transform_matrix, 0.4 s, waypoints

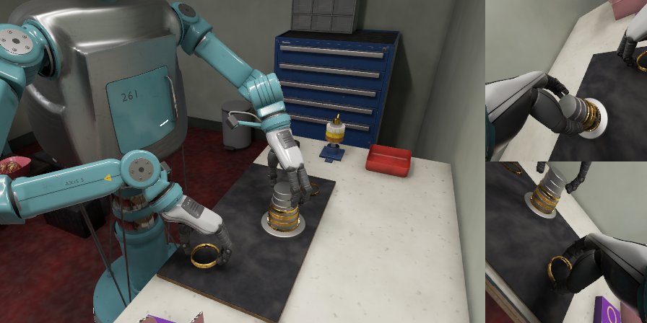R 471 -181 40, 0 0 -100, 94 34 0, 55, tips 15 11 125, 21 80 126, 4 81 125. L 552 3 111, 0 0 -100, -90 43 0, 69, tips 15 -5 124, 22 -89 126, 4 -89 125. Base. Camera 814 -545 541, -48 71 -50, 83 55 -2
right matrix: -0.340 0.940 -0.003 0.471 0.940 0.340 -0.004 -0.181 -0.003 -0.004 -1.000 0.040; gripper: 0.055; thumb: 0.015 0.011 0.125; index: 0.021 0.080 0.126; middle: 0.004 0.081 0.125
left matrix: -0.431 -0.903 0.002 0.552 -0.903 0.431 -0.001 0.003 0.000 -0.002 -1.000 0.111; gripper: 0.069; thumb: 0.015 -0.005 0.124; index: 0.022 -0.089 0.126; middle: 0.004 -0.089 0.125
base: 0.000 0.000 0.000

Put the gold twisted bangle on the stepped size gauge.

right matrix: -0.374 0.927 -0.039 0.497 0.927 0.374 -0.014 -0.124 0.001 -0.041 -0.999 0.102; gripper: 0.040; thumb: 0.016 0.016 0.124; index: 0.020 0.074 0.125; middle: 0.004 0.080 0.125
left matrix: -0.458 -0.889 0.000 0.549 -0.889 0.458 -0.001 0.064 0.001 0.000 -1.000 0.154; middle: 0.005 -0.089 0.125
